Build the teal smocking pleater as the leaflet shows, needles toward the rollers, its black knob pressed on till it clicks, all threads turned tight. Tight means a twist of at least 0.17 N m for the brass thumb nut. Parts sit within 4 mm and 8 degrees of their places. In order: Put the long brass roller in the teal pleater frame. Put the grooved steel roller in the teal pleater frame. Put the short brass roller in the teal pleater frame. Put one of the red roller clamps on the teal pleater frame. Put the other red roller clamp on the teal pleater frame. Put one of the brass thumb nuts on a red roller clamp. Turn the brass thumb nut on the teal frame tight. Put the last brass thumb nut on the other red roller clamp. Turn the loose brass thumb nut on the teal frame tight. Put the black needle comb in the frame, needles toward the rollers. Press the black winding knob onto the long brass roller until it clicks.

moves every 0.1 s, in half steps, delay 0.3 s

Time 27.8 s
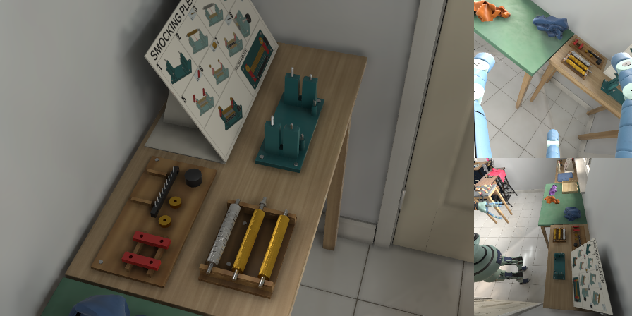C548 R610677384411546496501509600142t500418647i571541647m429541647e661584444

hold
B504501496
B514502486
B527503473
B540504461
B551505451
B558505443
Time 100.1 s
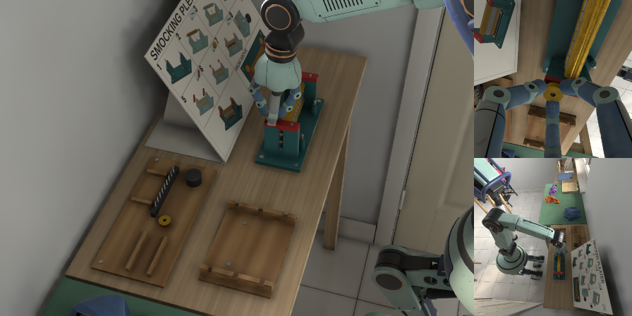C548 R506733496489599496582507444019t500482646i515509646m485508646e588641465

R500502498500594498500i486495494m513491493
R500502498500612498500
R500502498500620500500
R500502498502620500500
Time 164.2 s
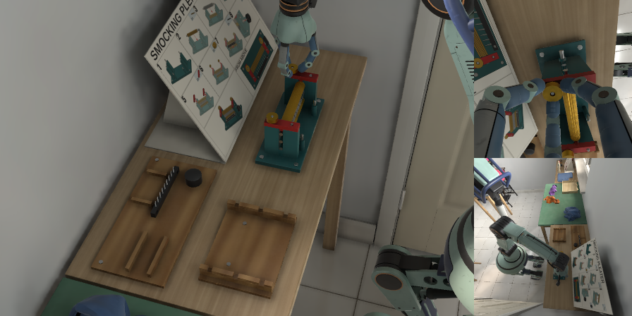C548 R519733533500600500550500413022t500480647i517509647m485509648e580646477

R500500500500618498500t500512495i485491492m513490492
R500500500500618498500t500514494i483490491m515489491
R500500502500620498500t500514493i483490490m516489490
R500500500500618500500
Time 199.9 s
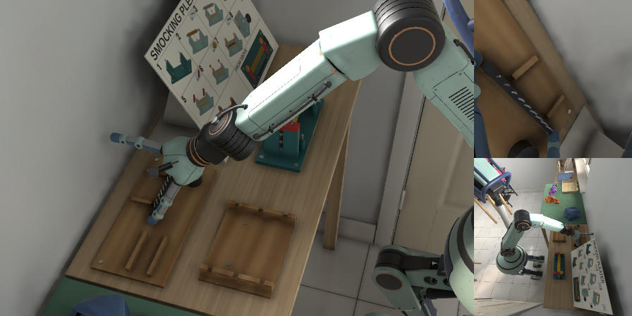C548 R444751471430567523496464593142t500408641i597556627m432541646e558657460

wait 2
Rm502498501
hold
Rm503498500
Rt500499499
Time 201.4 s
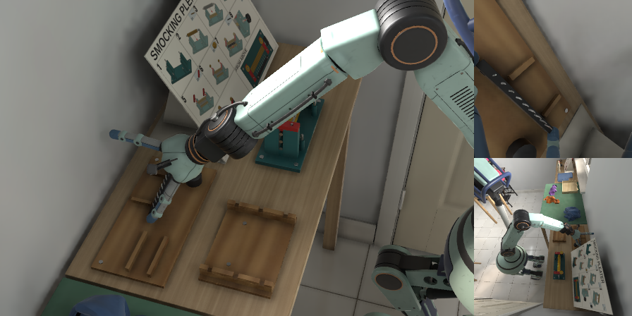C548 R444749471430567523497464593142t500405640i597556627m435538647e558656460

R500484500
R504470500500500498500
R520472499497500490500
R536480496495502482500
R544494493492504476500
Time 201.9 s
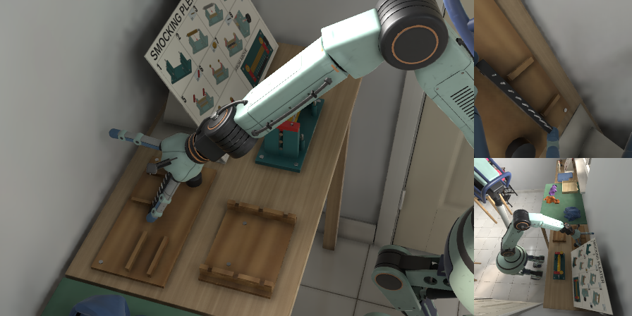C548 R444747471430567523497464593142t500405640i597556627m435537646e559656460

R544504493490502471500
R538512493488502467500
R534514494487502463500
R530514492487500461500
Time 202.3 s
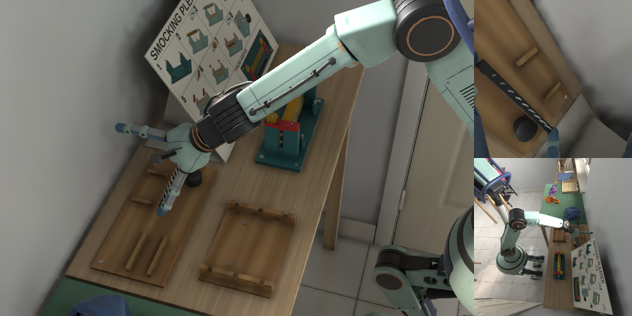C548 R451743470438575522494468594142t500405640i597556627m435537646e564652460

R526514492487500461500
R526516492487500463500
R528520494489500463500
R528528494489500461500
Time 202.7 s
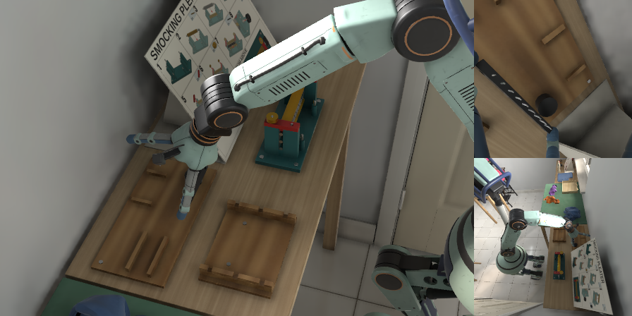C548 R459746468460590515488479597142t500405640i597556628m435537646e562653460

R524538494487500463500
R516542497490500471500
R512538497495500478500
R506526498497500488500
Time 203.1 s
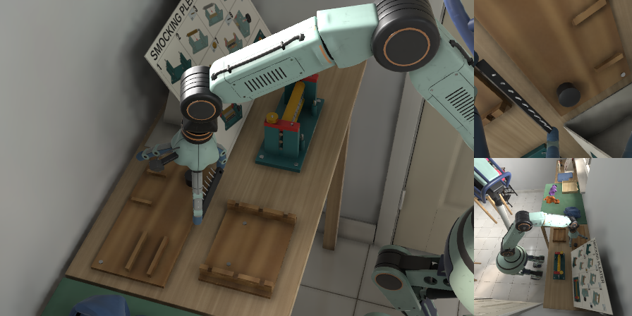C548 R466751466487599507483491598142t500405640i597556628m435537646e555659461

R502510500
hold
hold
R500508500
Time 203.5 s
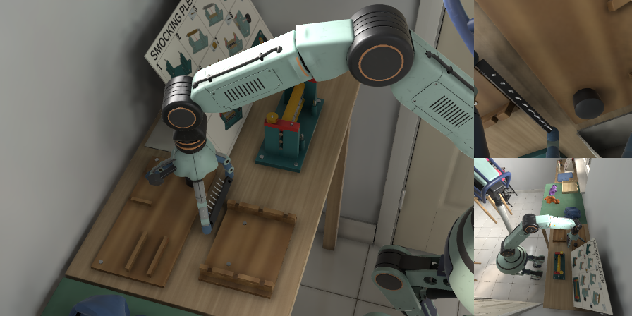C548 R469759465503600501482499598142t500405640i597556628m435537646e548667462

R500514500
hold
hold
hold
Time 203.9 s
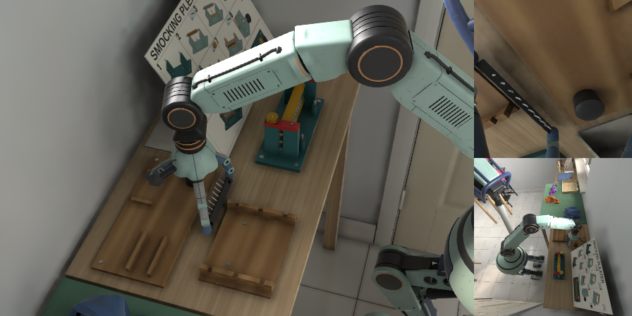C548 R469759465503600501482499598142t500405640i597556628m435537646e548667462

Rt500503502m497502500
hold
Rt500503502m496502499
Rm496502499
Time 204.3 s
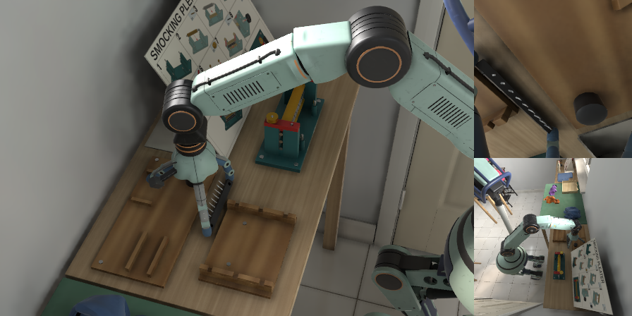C548 R469761465503600501482499598142t500405640i597556628m435537646e547667462

Rm496502499
hold
Rm498501500
Rm498501500
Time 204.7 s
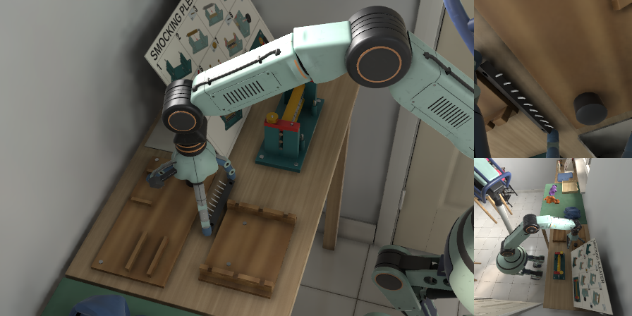C548 R469761465503600501482499598142t500408642i597556628m431540646e547667462

Rm498501500
Rm497502499
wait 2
R502496498503502510500
R506492496507502522500
R508488493510500527500
R508488493510500529500
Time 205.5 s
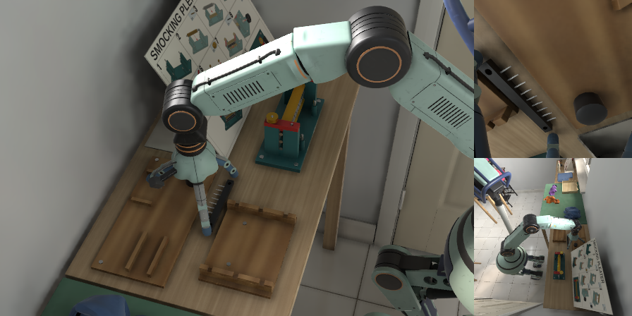C548 R469761465503600501482499598142t500409642i597556628m425544644e547667462

R510490495510500529500
R512490497510500529500
R510490497510500529500
R510492497510500527500
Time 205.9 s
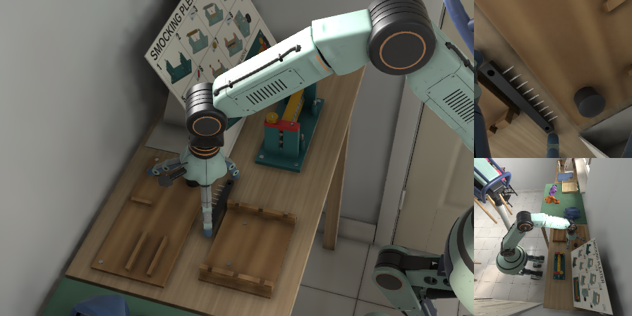C548 R469759465485599508484490598142t500409642i597556628m424544644e556658461

R508496497508500524500
R506498498505500518500
R504500498503500510500
R502502500
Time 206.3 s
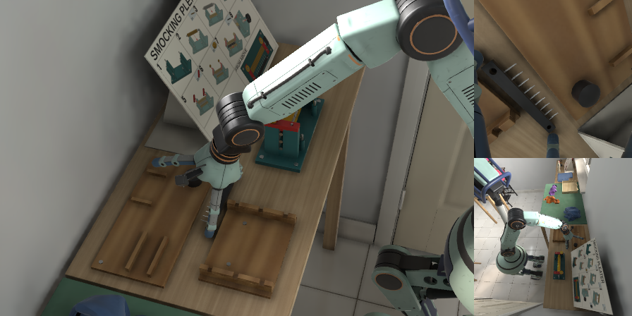C548 R471757464464592515488480597142t500409642i597556628m424544644e565651460

Rm499500500
Rm498499499
Rt500492495m505496503
Rt500499499m503497501
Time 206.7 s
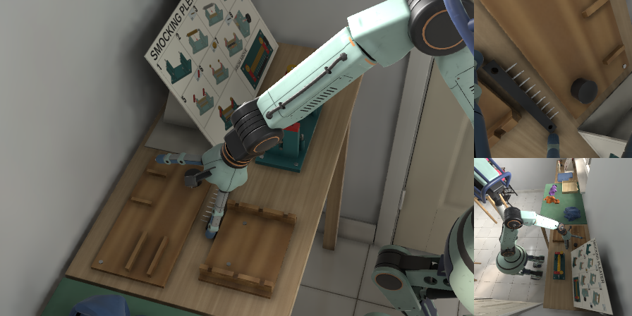C548 R472756464457588517490476597142t500409642i597556628m425544644e568649459

hold
Rt500503502
hold
Rm501498501
Rt500499499
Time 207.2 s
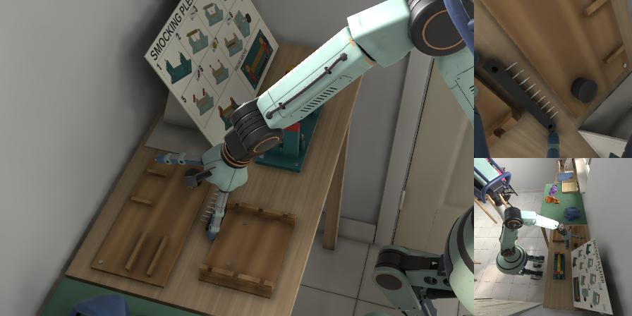C548 R472756464457589517489476596142t500407640i597556628m426543644e568649459

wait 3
Rt500512507i474485519m504497503
hold
Rt500512506m505496503
Rt500510504m504497503
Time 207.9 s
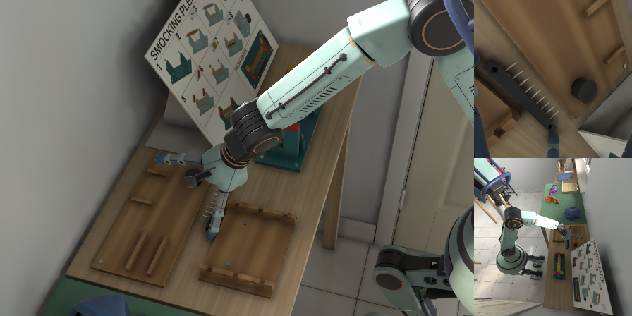C548 R472756464457589517489476596142t500406640i596556628m426543644e568650459

Rt500509503m504496502
Rt500509503
Rm504496502
R498500502t500508502m504495502
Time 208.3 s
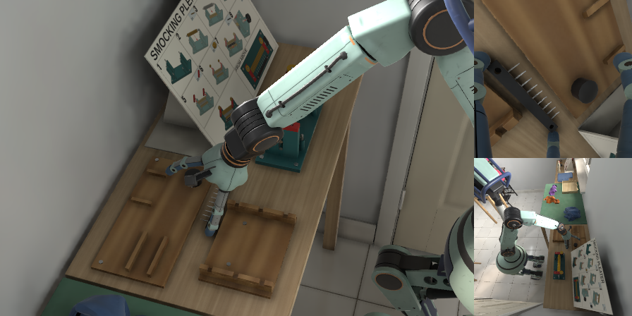C548 R472756464457589516489477597142t500415645i572542646m428543646e568649459

R498492502t500508502
R498486502t500507502m505494502
R500484500m506494503
R500488500t500505502m506493503
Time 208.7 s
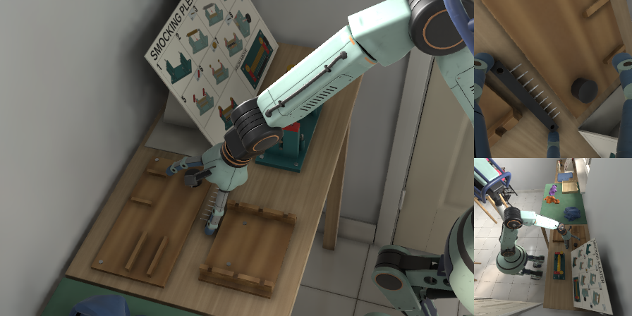C548 R472756464457589516489477597142t500418646i571541646m428543646e568649459

hold
Rm506492504
Rm507492504
Rm507491504
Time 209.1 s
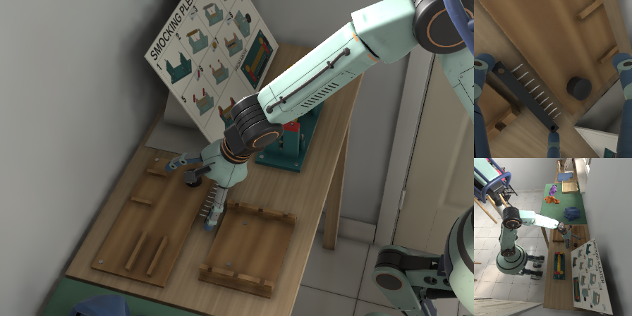C548 R472753464457589517490476597142t500419646i571541646m428543645e570649459

R500488500t500505503
R500472500m507491504
R500454500m507491504
R502442502
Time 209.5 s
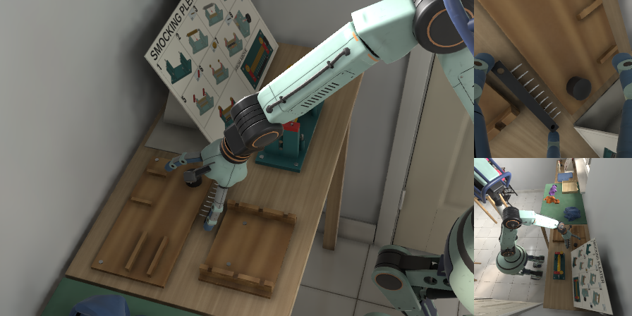C548 R472753464457589517490476597142t500418646i571541646m428543646e570648459

R507434508m507491503
R515434513500498500500
R526436524500496502500t500507502
R536438536m506491503
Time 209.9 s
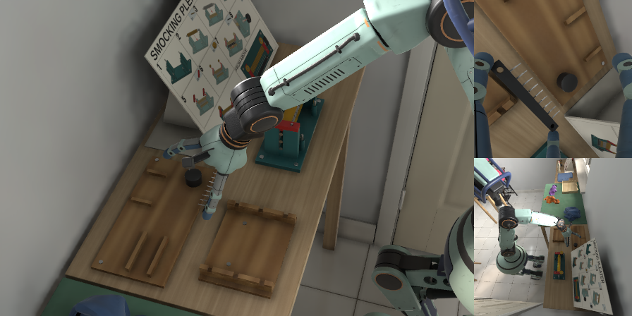C548 R472742464457588517489476597142t500417647i571541646m429542647e574646459

R551444547500496502500
R562452556500494502500t500508502
R570456561500494502500m506490503
R572462563500496502500
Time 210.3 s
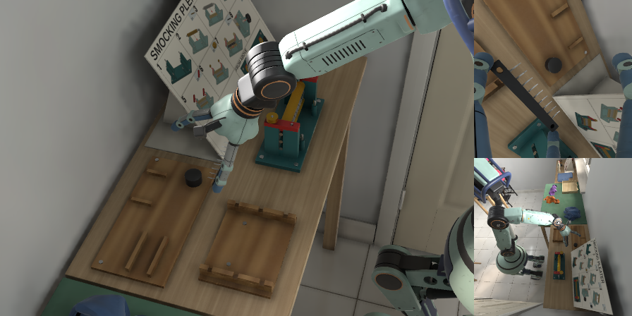C548 R479728470455588516488476596142t500417647i571541646m429542646e585641461

R573470565502498502500
R573478567m507490504
R575486567m508490504
R575494567
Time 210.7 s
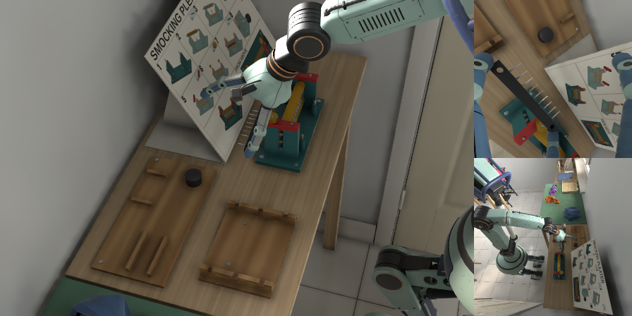C548 R494719484452587514484476596142t500418646i571541646m428541646e602637460

R577498569502502500500t500508503
R575504567504504500500m509490504
R564518560504504498500
R549534549502504498500
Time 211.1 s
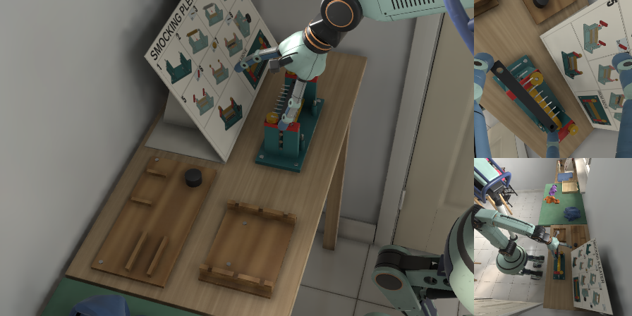C548 R510717498452586515484475595142t500418646i571541646m428541646e613635454

R526550530
R505558516502502498500
R494562506m510490505
R492562503t500509503
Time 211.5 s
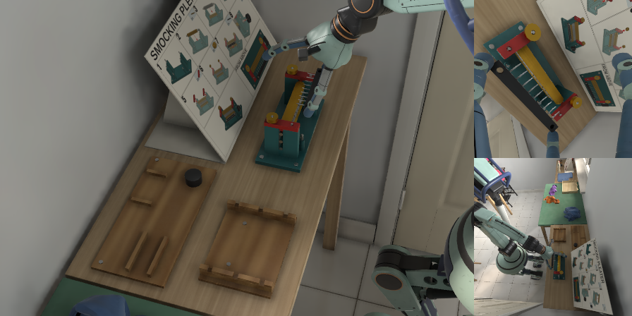C548 R522722510452586517486474595142t500418646i571541646m428541646e615636447

R494554502m510489505
R496542502
R498524500m509489504
hold
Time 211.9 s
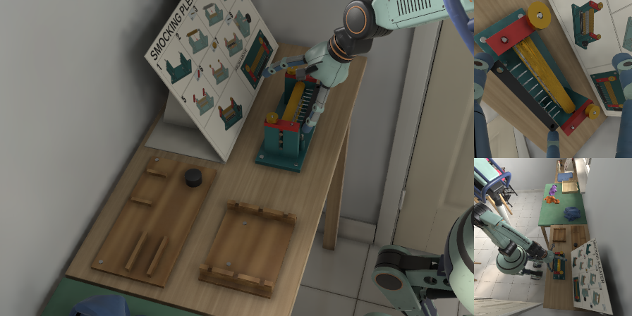C548 R521735511453586518486473595142t500418646i571541646m429542647e609636452

R500500500
hold
hold
R500506502498502502500
R498510506498504506500t500510503m509488503
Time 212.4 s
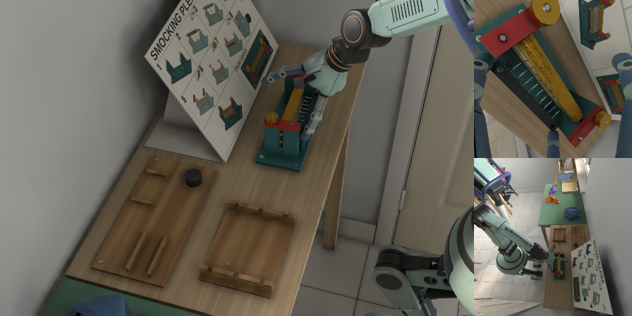C548 R521739511453586518487473595142t500417646i571541646m429542647e605636455

R498514506498502506500
R500518502
R500518500m509488504
R500516500
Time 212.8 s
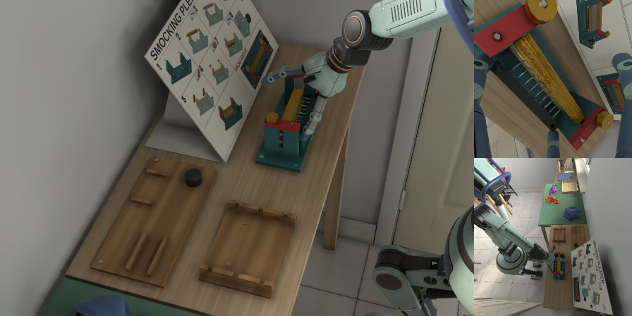C548 R520741512450585518489474596142t500417646i571541646m429541646e604636455

R500512500500502500500
hold
hold
hold
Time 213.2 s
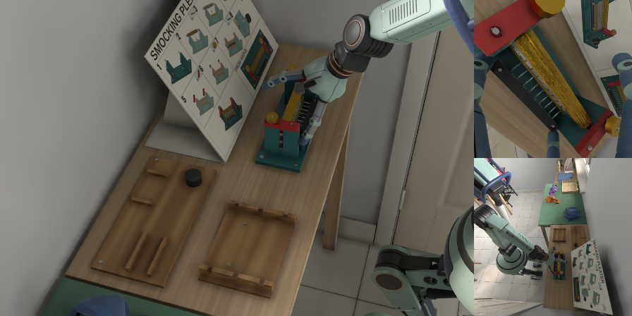C548 R520744512450585517489474596142t500417646i571541646m429541646e602637457

Rt500491495m492505495
Rt500486492m494512495
hold
Rt500492496m493509494
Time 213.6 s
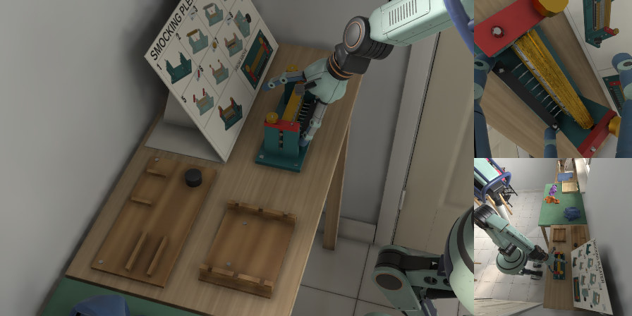C548 R521745512450585517490474596142t500419647i571541646m431533648e602637457

Rt500500501m494503497
Rm496500499
Rt500503502
Rm499499500
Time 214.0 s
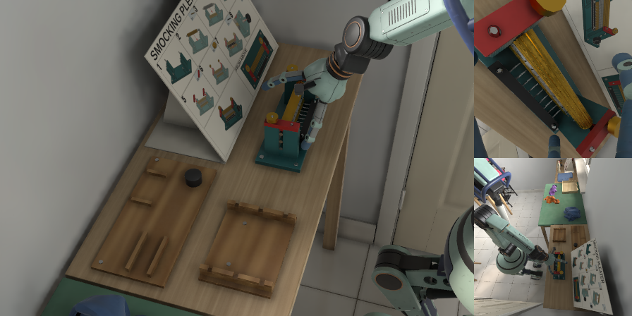C548 R520745512450585518490474596142t500404639i571541646m422548641e602637457

hold
hold
R504486500
R508474497
R510470495
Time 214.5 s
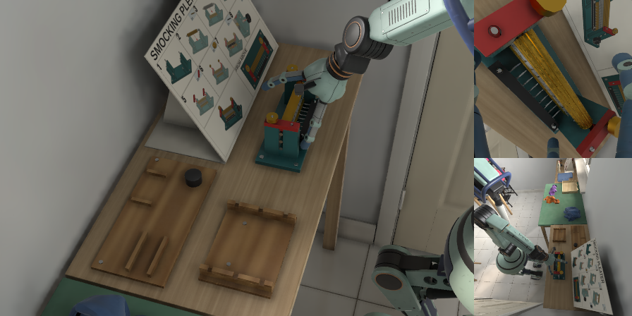C548 R520745512450585518490474596142t500407641i571541646m419547641e602637457

R508472497
R504484500
hold
R500500500
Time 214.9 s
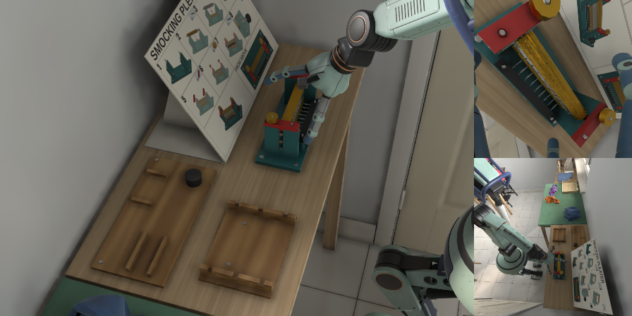C548 R522740512450585518490474596142t500407641i571541646m419547640e605636454

hold
R500496500t500513505i494497500m516491506
R504484498t500523505i489494500m521488506
R508470497500498500500t500520504i490494500m519489505
R516454493t500511501i491494499m513492501
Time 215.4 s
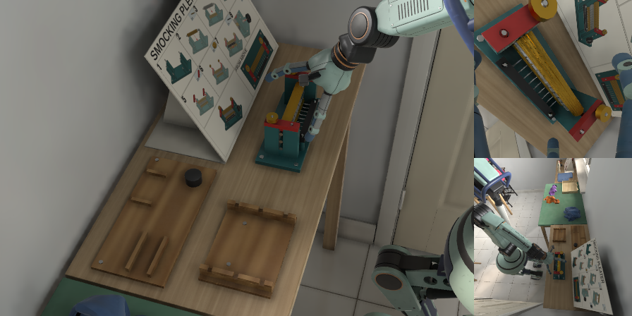C548 R522738512450585518490474596142t500408641i571541646m419547641e607636453

R515448489502496500500t500505500i490494500m511493500
R501464482506488496500t500503500i490494500m511494500
R480486475509478491500t500503500i489494500m511494500
R466500470511470489500t500505500i489494500m511494500
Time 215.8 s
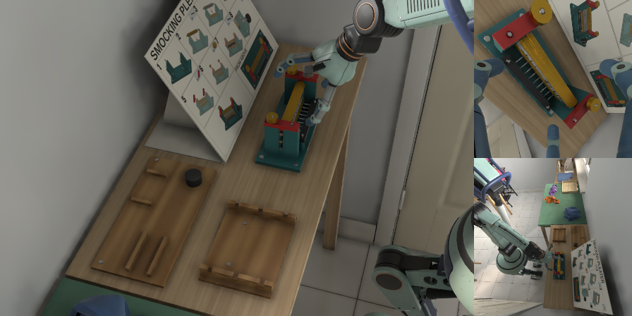C548 R525731510450585517489473596120t500430647i558533646m442534646e611636449

R462504467513468489500t500508500i490494500m511494500
R458504465515468491500t500511500i490494500m511494500
R455504463516468493500t500511500i490494500m510494500
R447504455514468497500t500511500i495497500m505497500
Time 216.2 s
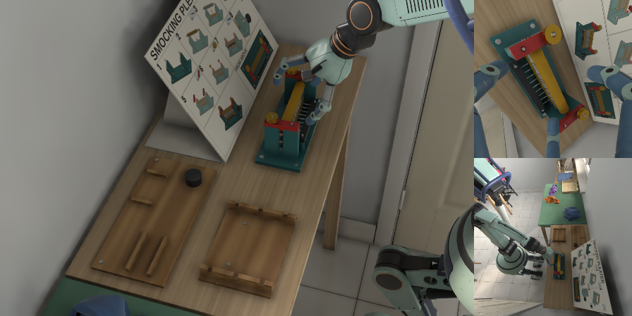C548 R520728505452587516471468590096t500435647i545526646m455526646e614636449

R436504448510470503500t500510500i496497500m504497500
R428504443507476512500t500511500i497498500m503498500
R424504437501482518500t500512500
R421506435496490522500t500503499i494497499m506497499
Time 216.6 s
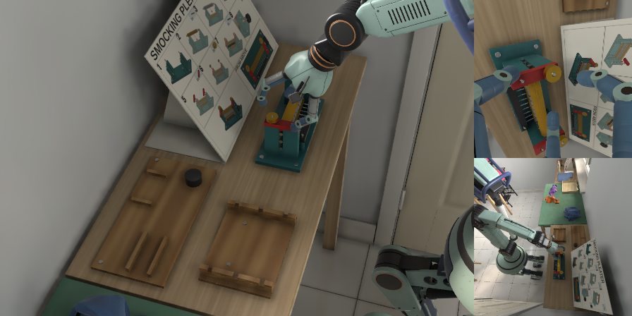C548 R510729496453587514449460576072t500449647i535520647m465521646e611636455

R424506437490498527500t500511497i483490495m517490495
R428506443486506529500t500504499i496498499m504498499
R439506454484514529500t500512498i490494497m510494497
R448508465484518527500t500498502i509505503m491505503
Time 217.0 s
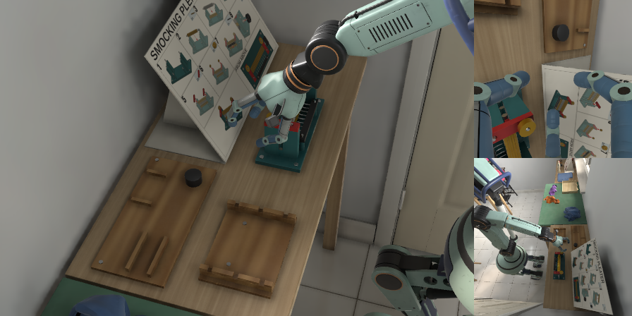C548 R493729483440580509447453571058t500460646i531518646m470518646e604636459

R454508473484522527500
R463508480486526525500
R471510488489528521500
R480518497491530519500
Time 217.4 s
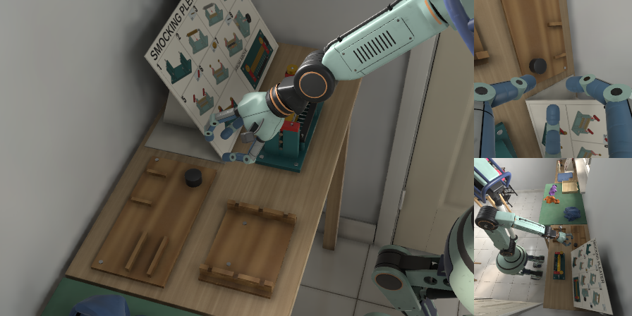C548 R480731474427567507464452580045t500467646i525514645m475515645e596638461

R486526505493530517500
R492544507495526512500
R498558506499520508500
R500552504500512506500
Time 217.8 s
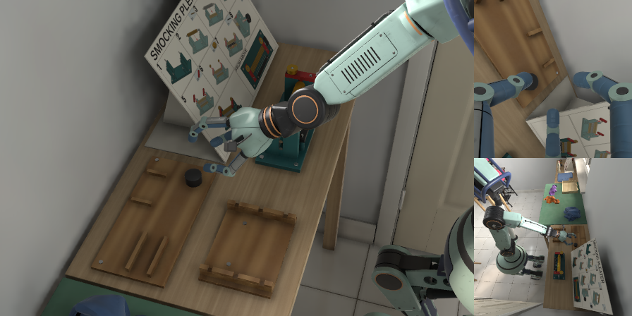C548 R473734472420557519489456589057t500463647i532518647m469518647e589640461

R502540500
R502522498498500500500
hold
R500500500
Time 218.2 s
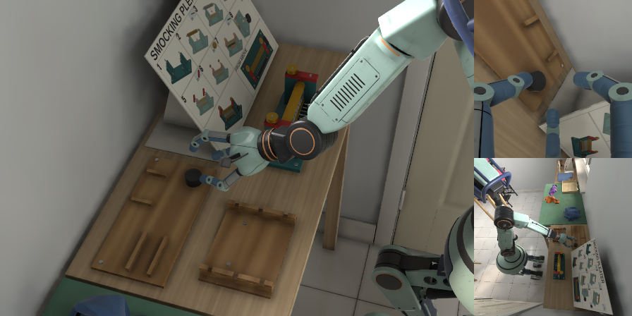C548 R473744474420553528503457590057t500463647i532518647m469518647e579644461

hold
R498502500
R488512503500498500500
R478522507
R473528510
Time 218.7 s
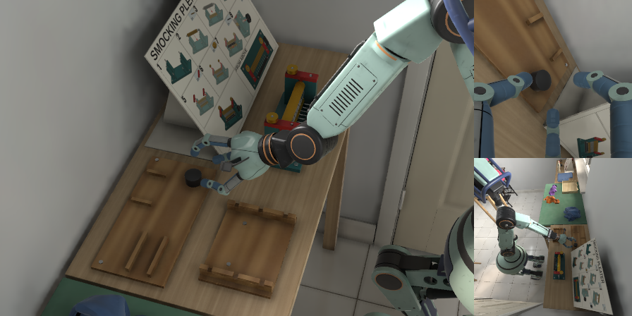C548 R473746473420553527503458591057t500463647i532518647m469518647e576645461

R471526510
R472524508
R474520508
R486512505
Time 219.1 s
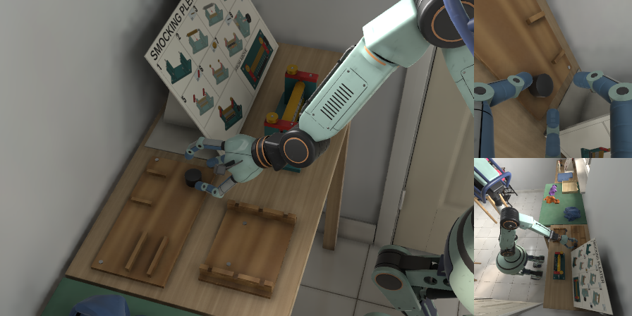C548 R469750475420553527502458591057t500463647i532518647m469518647e571648461

hold
hold
hold
hold
